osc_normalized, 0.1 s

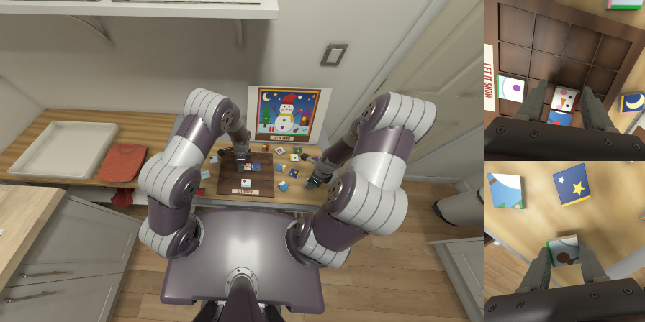R 326 -307 66, 0 -1 -100, 84 -54 0, 44. L 412 27 63, 0 0 -100, 100 6 0, 53. Base. Camera 10 1 771, 51 3 -86, 5 -100 0

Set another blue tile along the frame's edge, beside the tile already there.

[-0.004, 0.172, 0.007, -0.006, -0.001, 0.107, 0.23, -0.034, 0.123, 0.010, -0.002, 0.000, 0.064, -0.13, 0.000, 0.000, 0.000]
